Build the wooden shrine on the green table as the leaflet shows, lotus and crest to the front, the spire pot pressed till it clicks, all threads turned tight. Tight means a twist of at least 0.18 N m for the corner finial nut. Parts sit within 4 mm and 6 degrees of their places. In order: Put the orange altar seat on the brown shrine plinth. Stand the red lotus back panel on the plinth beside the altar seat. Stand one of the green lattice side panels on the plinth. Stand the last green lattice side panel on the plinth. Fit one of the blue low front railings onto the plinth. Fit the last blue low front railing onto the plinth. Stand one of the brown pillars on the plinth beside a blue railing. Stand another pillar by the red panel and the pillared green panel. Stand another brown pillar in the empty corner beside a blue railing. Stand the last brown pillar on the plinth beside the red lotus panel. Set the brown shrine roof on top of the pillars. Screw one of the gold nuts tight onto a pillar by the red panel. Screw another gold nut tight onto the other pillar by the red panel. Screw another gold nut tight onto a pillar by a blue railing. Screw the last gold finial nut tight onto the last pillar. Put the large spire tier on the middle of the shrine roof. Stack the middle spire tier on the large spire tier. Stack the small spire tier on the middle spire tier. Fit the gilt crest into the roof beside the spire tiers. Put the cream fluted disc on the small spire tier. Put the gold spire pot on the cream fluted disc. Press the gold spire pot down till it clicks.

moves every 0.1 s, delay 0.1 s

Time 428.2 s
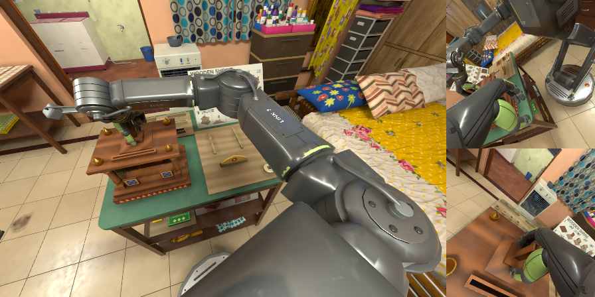C548 R425591344501600501472499596048t516514624i524577626m506577626r490543556l478541551e509547335 L393578260502600500407502463034t515477624i524429625m506429626r490460566l479461560e379538182 E466548

R502488499t500491500i500511500m500512500r500499502l500500502
R502478500t500489500i500513500m500513500r500497503l500499504
R507471502t500492500i500509500m500509500r500498506l500499503
R515469504t500497500r500499504l501498505
R529479509r500500503l501499504
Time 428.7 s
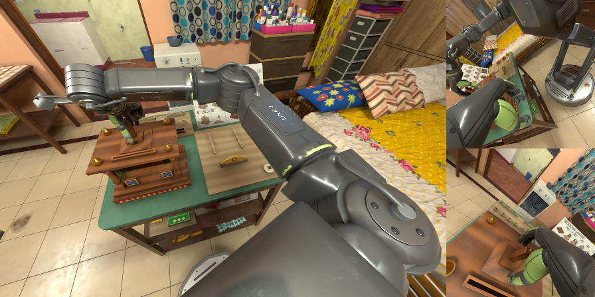C548 R426583344501600501472500596073t515503624i524590626m506590626r490540559l478540554e510543334 L393578260503600500407502463034t515477624i524429625m506429626r490460566l479461560e379538182 E466548

R541494513r500500502l501499504
R549505516r500500502
R550512516r500500502
R549514516r500500502
R549515516r500500502
